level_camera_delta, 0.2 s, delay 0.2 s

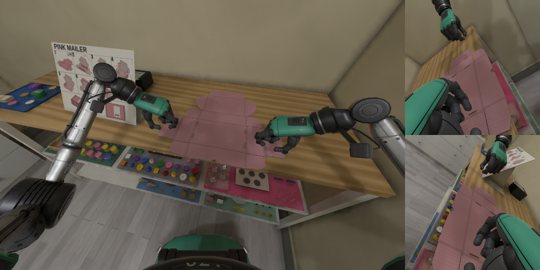R 209 352 255, -13 99 5, -92 -14 36, 16, tips 17 25 107, 17 69 107, 6 43 74, -10 40 66, -21 39 60. L -131 347 335, 14 99 0, -99 14 9, 16, tips 17 -25 106, 17 -69 108, 6 -43 75, -10 -40 66, -22 -39 60. Base. Head 0 41. Camera 440, 0 75 66, 100 0 0

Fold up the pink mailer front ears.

R518551505t499500500i500500500m500500501r500500500l501500500 L518551506500500500499t500500501i500500500m500500500l500500500 B500500500 E499500
